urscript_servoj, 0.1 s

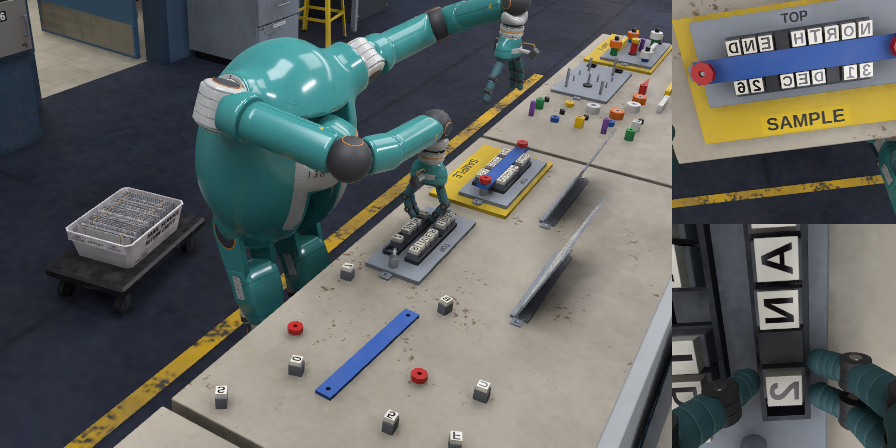R joints 97 10 -75 89 84 -89 -95, 339 139 41, -1 0 -100, -98 -21 1, 29, tips 0 -23 146, 12 22 147, -12 22 147. L joints -25 93 62 106 -76 114 -73, 276 517 248, 1 0 -100, 3 -100 0, 126, tips 0 75 145, 12 -74 147, -12 -74 147. Torso joints 471. Base. Camera 1284 -1199 954, -58 63 -51, 72 70 4
servoj([1.6915, 0.1827, -1.3099, 1.5558, 1.4640, -1.5471, -1.6506]) # right
rq_move(197) # right
set_thumb([0.000, -0.023, 0.146]) # right
set_index([0.012, 0.022, 0.147]) # right
set_middle([-0.012, 0.022, 0.147]) # right
servoj([-0.4318, 1.6289, 1.0836, 1.8566, -1.3282, 1.9841, -1.2668]) # left
rq_move(0) # left
set_thumb([0.000, 0.075, 0.145]) # left
set_index([0.012, -0.074, 0.147]) # left
set_middle([-0.012, -0.074, 0.147]) # left
set_torso([0.471])
set_base([0.000, 0.000, 0.0000])

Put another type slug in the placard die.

rq_move(189) # right
set_thumb([0.000, -0.025, 0.146]) # right
set_index([0.012, 0.024, 0.147]) # right
set_middle([-0.012, 0.024, 0.147]) # right
set_base([0.000, 0.000, -0.0002])
